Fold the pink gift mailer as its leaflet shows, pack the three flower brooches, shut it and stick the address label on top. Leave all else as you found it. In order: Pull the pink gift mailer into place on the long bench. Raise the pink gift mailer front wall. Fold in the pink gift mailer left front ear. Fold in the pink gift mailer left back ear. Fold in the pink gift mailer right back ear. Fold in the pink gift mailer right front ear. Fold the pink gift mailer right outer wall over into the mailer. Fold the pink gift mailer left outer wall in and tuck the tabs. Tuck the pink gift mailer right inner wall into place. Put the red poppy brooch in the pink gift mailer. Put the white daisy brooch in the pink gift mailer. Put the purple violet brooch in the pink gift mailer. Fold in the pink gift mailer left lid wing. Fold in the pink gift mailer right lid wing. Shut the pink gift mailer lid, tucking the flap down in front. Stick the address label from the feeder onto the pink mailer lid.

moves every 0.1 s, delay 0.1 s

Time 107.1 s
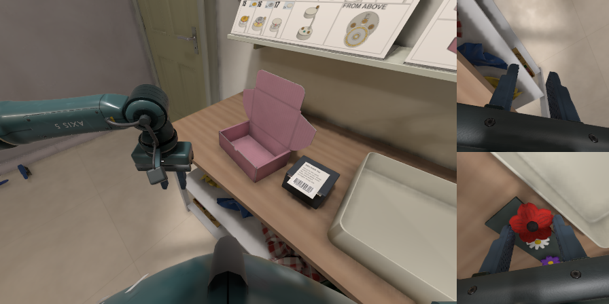C543 R675592250521598505474500597047e621550187 L467593313498600500400498500035e396541294 E500543

R447496542500492500500e508500511
R446498543500491500500e512499518
R445498543501491501497e514496522
R444499541500491501500e516496527
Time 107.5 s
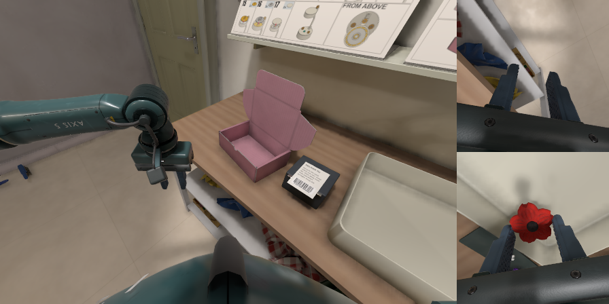C543 R652589268520598507463501593047e624549191 L467593313498600500400498500035e396541294 E500543

R443499540500491501500e518496535
R442499538500490501500e517495541
R441499535500490501500e516494546
R439499532501490500500e513491551
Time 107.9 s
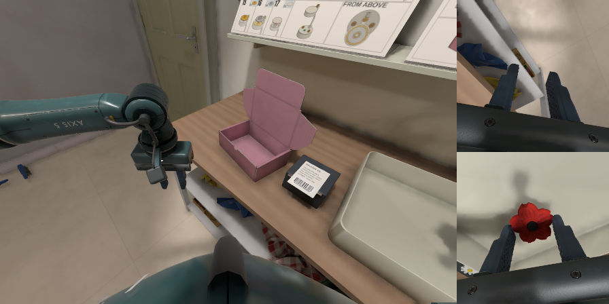C543 R627589284518598510450501587046e631547206 L467593313498600500400498500035e396541294 E500543

R438502530500489501500
R438500529501489501500
R437501528501490501500
R436501528500490501500
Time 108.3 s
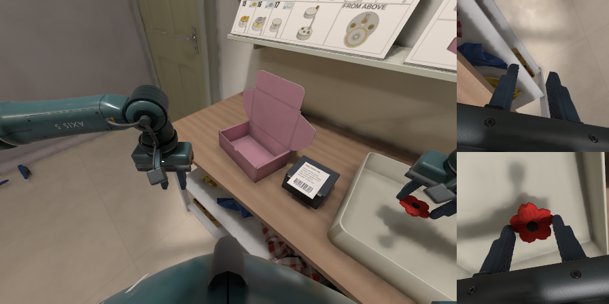C543 R600589298517598513437500578046e636543231 L467593313498600500400498500035e396541294 E500543

R436501528500489500500
R437500528500489500500e477491573
R437500528500489501500e468489569
R438500529500490501500
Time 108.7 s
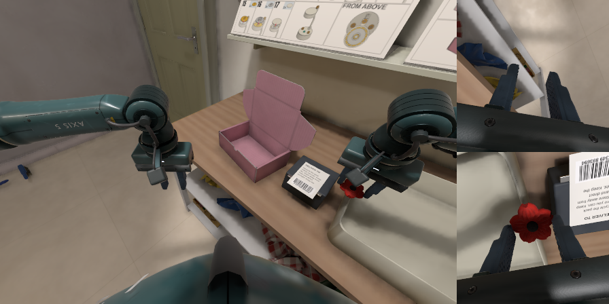C543 R573589310515598515426501567046e630539264 L467593313498600500400498500035e396541294 E500543

R440500531501490501500
R445501535501490501500
R451502540500491501500
R458501545500493500500
